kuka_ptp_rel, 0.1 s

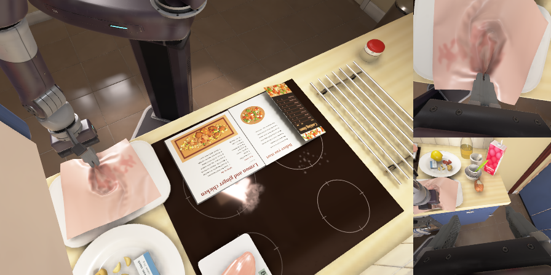R joints 25 -7 41 130 120 39 -7, 404 -213 1202, 69 28 -67, 61 -72 32, 94. L joints -33 45 40 83 111 -19 144, 417 39 954, 22 21 -95, 71 -71 1, 2. Torso joints 911. Camera 549 387 1600, -41 -10 -91, -28 96 2

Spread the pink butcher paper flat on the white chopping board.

L: PTP_REL {A1 0.30, A2 0.41, A3 -0.35, A4 0.05, A5 0.34, A6 0.21, A7 -0.37}
L: GRIP(3.7)
